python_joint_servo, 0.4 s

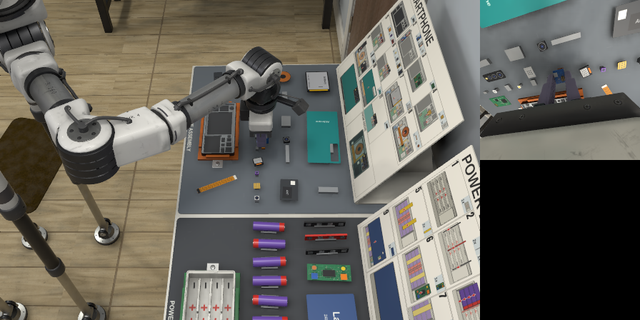R joints 63 93 -95 106 95 -81 47, 722 -67 37, 0 7 -100, -6 -100 -7, 20. Torso joints 598. Base. Camera 705 -830 936, -3 61 -79, 100 0 -4
arm.servo_j([1.092, 1.630, -1.658, 1.856, 1.651, -1.422, 0.816])
arm.gripper.move(0.020)
torso.move(0.598)
base.move(0.000, 0.000, 0.000)

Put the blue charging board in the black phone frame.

arm.servo_j([1.119, 1.600, -1.643, 2.132, 1.625, -1.387, 1.040])
arm.gripper.move(0.017)
torso.move(0.602)
